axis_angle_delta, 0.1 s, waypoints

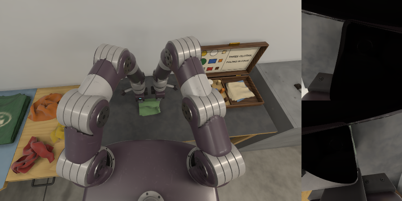R 459 -47 73, 0 1 -100, 100 9 0, 3. L 446 61 69, 0 -2 -100, -99 -10 0, 4. Base. Head 0 60. Camera 10 0 835, 49 0 -87, 0 -100 0

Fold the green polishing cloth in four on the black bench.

right position: 3.3 0.3 -3.1; rotation: 0.76 -0.55 0.34 0.4; gripper: 0.0
left position: 3.1 0.3 -3.0; rotation: -0.04 -0.27 0.96 1.4; gripper: 0.0
base: 0.0 0.0 0.0
head: -0.3 0.0
